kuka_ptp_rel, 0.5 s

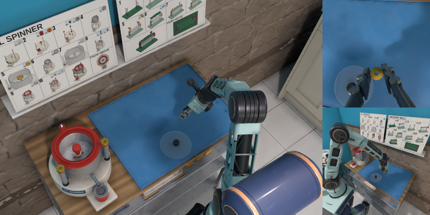R joints 46 21 -1 118 34 33 -81, 417 -298 124, 37 3 -93, 11 -99 1, 29. Torso joints 303. Base. Camera -3 526 1445, 32 -48 -82, -78 -62 6

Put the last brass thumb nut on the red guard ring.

PTP_REL {A1 -10.07, A2 -1.93, A3 4.07, A4 -4.19, A5 -6.35, A6 5.20, A7 5.76}
GRIP(0.5)
